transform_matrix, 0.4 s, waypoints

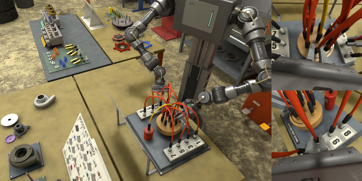R 514 34 914, 51 48 -71, 69 -73 0, 15. L 566 185 937, 51 -49 -71, -70 -72 -1, 15. Base. Camera 1336 498 1876, -57 -47 -68, -65 76 2
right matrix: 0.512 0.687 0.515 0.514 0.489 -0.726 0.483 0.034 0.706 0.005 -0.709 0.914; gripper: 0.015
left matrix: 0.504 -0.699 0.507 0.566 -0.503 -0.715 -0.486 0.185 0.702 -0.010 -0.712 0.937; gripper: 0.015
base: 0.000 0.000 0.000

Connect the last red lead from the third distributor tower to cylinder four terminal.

right matrix: 0.513 0.687 0.515 0.514 0.490 -0.726 0.482 0.034 0.705 0.005 -0.709 0.916; gripper: 0.028
left matrix: 0.504 -0.699 0.507 0.566 -0.503 -0.715 -0.485 0.186 0.702 -0.011 -0.712 0.939; gripper: 0.030
